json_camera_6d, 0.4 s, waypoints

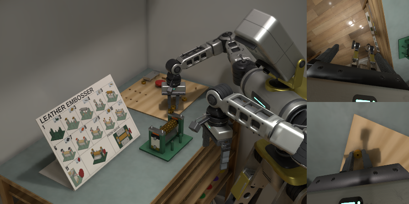R 95 19 1938, 1 86 51, -100 0 2, 24. L 189 161 1252, 1 86 51, -32 -48 81, 110. Base. Camera 1045, -1 -86 -51
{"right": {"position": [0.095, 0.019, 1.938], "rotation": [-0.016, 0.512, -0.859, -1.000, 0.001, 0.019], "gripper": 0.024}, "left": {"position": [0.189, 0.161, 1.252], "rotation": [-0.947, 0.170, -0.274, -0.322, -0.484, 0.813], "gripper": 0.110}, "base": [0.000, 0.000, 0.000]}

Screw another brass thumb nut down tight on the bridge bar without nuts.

{"right": {"position": [0.081, -0.011, 1.871], "rotation": [0.323, 0.483, -0.814, -0.946, 0.172, -0.273], "gripper": 0.000}, "left": {"position": [0.189, 0.161, 1.252], "rotation": [-0.947, 0.169, -0.274, -0.322, -0.484, 0.813], "gripper": 0.110}, "base": [0.000, 0.000, 0.000]}
